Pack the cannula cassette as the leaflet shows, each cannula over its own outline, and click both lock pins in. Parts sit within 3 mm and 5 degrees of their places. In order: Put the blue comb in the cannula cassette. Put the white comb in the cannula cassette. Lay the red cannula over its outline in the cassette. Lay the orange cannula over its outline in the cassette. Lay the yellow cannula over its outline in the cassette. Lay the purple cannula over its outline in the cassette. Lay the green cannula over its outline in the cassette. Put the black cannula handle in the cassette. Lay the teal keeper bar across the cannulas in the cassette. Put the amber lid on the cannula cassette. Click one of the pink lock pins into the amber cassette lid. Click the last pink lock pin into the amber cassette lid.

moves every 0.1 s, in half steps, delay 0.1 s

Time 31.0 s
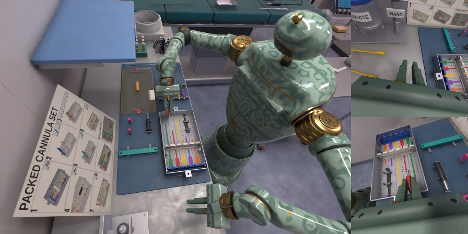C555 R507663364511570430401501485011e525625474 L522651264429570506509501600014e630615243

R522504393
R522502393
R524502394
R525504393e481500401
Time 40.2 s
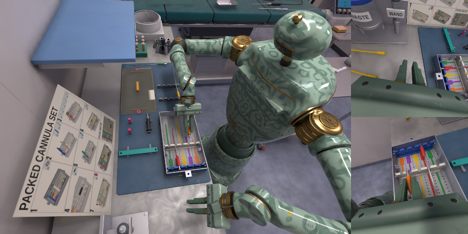C555 R531664339511570430401501485012e516628452 L522651264429570506509501600014e630615243

R538502398500500500500
R537502404
R531502419
R524502440
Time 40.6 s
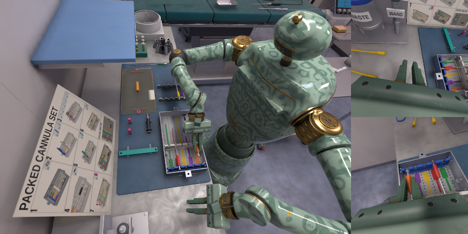C555 R539665318511571430401501485012e515630429 L522651264429570506509501600014e630615243

R513502464
hold
hold
hold
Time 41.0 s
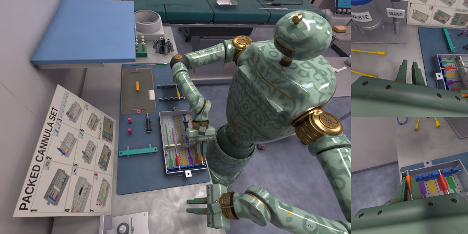C555 R541665311511570430401501485012e516631420 L522651264429570506509501600014e630615243

hold
R498512504
R495524504501500503500
R495532504e502508505
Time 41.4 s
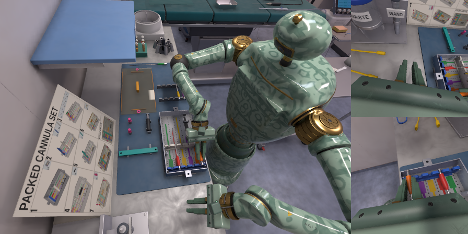C555 R541667312511571430401500485012e516631420 L522651264429570506509501600014e630615243

R496532503
R499528502502500501500
R502522501
R502512501
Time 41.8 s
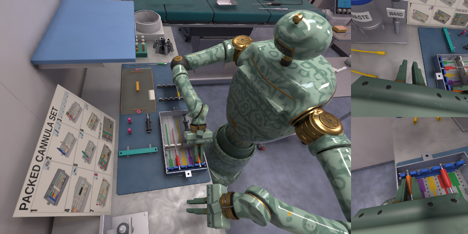C555 R540673312510571430401499485012e517634421 L522651264429570506509501600014e630614243

hold
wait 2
R502500501500500500510
R502500501500500500508
hold
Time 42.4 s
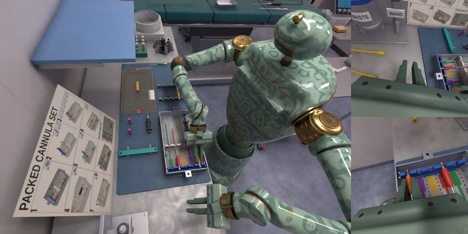C555 R540674312510571430401499485014e517634421 L522651264429570506509501600014e630614243

hold
R500496500
R500478504
R500456509
R495436525
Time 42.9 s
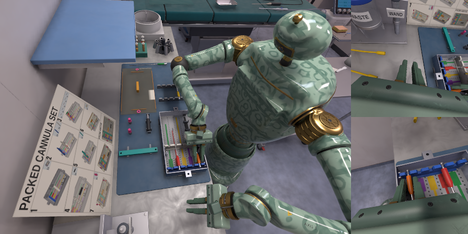C555 R540673312510571430401499485020e517634421 L522651264429570506509501600014e630615243

R491430545
R486450575
R482476595
R481496606
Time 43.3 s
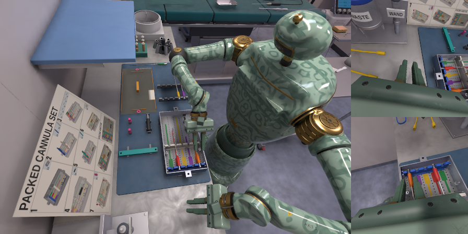C555 R538660322510571430401499485020e514626430 L522651264429570506509501600014e630614243

R479502609
R480504608
R480504608
R479506609
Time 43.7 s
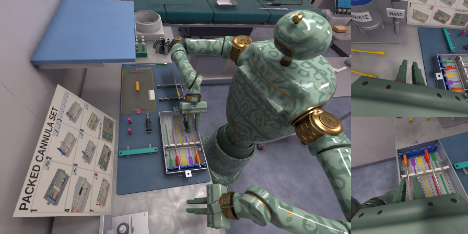C555 R534660344510571430401499485020e516626453 L522651264429570506509501600014e630615243

R479506609e549484611
R480504608e557478609
R479504609
R478504611
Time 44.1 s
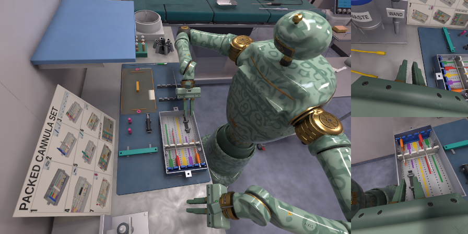C555 R530661366510571430401499486020e526623477 L522651264429570506509501600014e630615243

R478504611502500501500
R479504609
R480506608
R480504608
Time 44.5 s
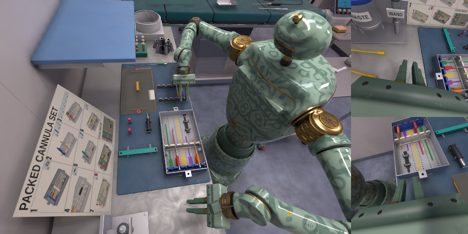C555 R525661388509571430401499486020e543619496 L522651264429570506509501600014e630615243

R479504609
R479504605
R480504599
R484504578
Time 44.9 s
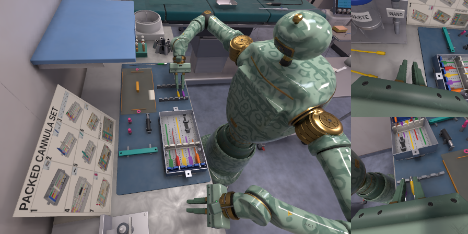C555 R521662408509571430401499486020e559614506 L522651264429570506509501600014e630615243

R491502554
R496502528
hold
hold
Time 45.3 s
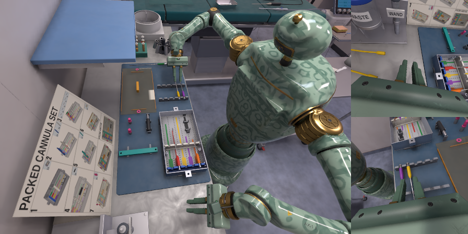C555 R518663422509571430401499486020e566611508 L522651264429570506509501600014e630615243

hold
hold
R502504483
R506510464
R510522444498498499500
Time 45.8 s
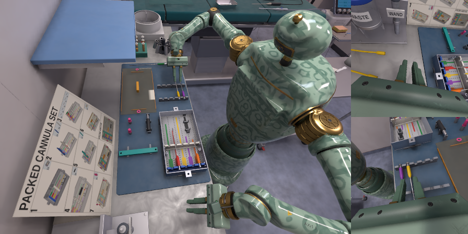C555 R518663421510571430401499486020e565612508 L522651264429570506509501600014e630615243

R512532436497500496500
R510544448
R507548467
R505542482
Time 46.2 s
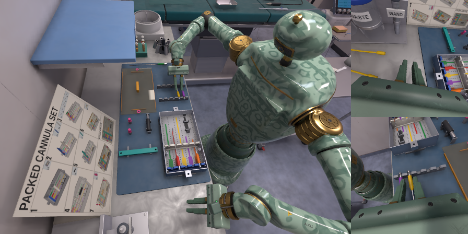C555 R520670410511570430401501485020e557616505 L522651264429570506509501600014e630615243

R503530490
R502514496
R500504500
hold
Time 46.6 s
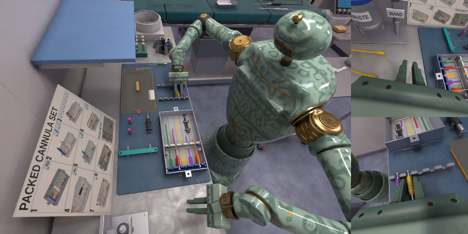C555 R521676407511570429401501485020e554618503 L522651264429570506509501600014e630615243

hold
R502498501500500500480
hold
hold
hold
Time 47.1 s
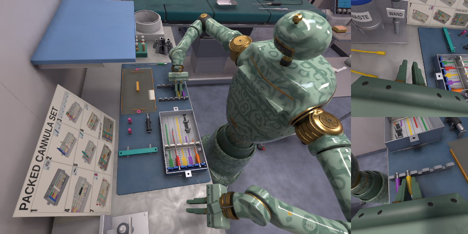C555 R521676407511570429401501486011e554618503 L522651264429570506509501600014e630615243

R502496501
R502480501
R501460498499498502500
R501438487
R501430469500500500500
